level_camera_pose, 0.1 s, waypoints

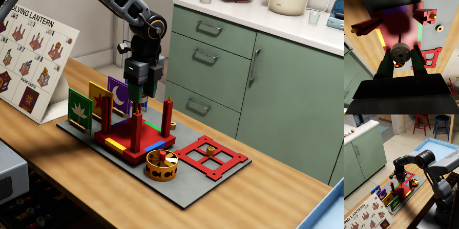R -31 487 999, -1 100 2, 64 -1 77, 43. Base. Camera 661, 5 47 88, 100 -10 0
R492622500499600502564499577043 B500500500

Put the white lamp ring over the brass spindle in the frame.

R492624499499600501566500575033
